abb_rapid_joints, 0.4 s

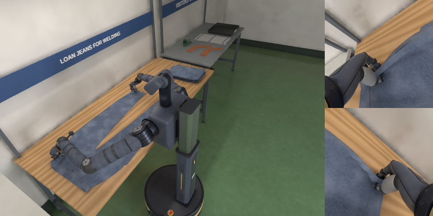R joints 64 45 -57 53 65 -52 4, 711 -433 17, 1 0 -100, 100 0 1, 8, tips 15 32 125, 22 55 127, 4 54 126, -12 52 122, -28 51 109. L joints 60 56 -61 70 55 -55 32, 660 461 16, 0 -1 -100, -97 -26 0, 14, tips 15 -31 124, 21 -60 126, 4 -60 125, -12 -53 122, -28 -53 109. Torso joints 623. Base. Camera -495 823 1184, 44 -64 -63, -84 -54 -4
T_ROB_R: MoveAbsJ [63.6,44.8,-57.5,53.2,64.8,-51.9,4.2], vmax, fine, tool0;
T_ROB_R: g_MoveTo 8.0;
T_ROB_R: Set_thumb [15.1,31.5,125.1];
T_ROB_R: Set_index [21.6,54.7,126.9];
T_ROB_R: Set_middle [4.4,54.4,125.9];
T_ROB_R: Set_ring [-12.4,52.2,122.1];
T_ROB_R: Set_little [-27.6,51.4,109.3];
T_ROB_L: MoveAbsJ [59.8,55.8,-61.2,70.5,55.0,-54.5,32.3], vmax, fine, tool0;
T_ROB_L: g_MoveTo 13.9;
T_ROB_L: Set_thumb [15.0,-30.7,124.5];
T_ROB_L: Set_index [21.2,-59.7,126.0];
T_ROB_L: Set_middle [4.4,-59.6,125.1];
T_ROB_L: Set_ring [-12.4,-52.7,121.8];
T_ROB_L: Set_little [-27.7,-53.4,109.4];
Set_torso [622.6];
Set_base [0.0,0.0,0.0];

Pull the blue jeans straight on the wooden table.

T_ROB_R: MoveAbsJ [63.3,45.1,-57.5,53.5,64.7,-51.9,4.4], vmax, fine, tool0;
T_ROB_R: g_MoveTo 0.0;
T_ROB_R: Set_thumb [16.2,50.7,119.7];
T_ROB_R: Set_index [20.6,41.0,122.1];
T_ROB_R: Set_middle [4.3,47.4,123.6];
T_ROB_R: Set_ring [-12.3,47.9,122.0];
T_ROB_R: Set_little [-27.9,49.6,109.2];
T_ROB_L: MoveAbsJ [59.5,55.9,-61.3,70.7,54.9,-54.5,32.5], vmax, fine, tool0;
T_ROB_L: g_MoveTo 0.0;
T_ROB_L: Set_thumb [15.0,-39.6,124.8];
T_ROB_L: Set_index [21.2,-51.4,125.9];
T_ROB_L: Set_middle [4.4,-53.6,125.2];
T_ROB_L: Set_ring [-12.4,-47.7,121.8];
T_ROB_L: Set_little [-27.7,-48.4,109.4];
Set_base [0.1,0.0,0.0];
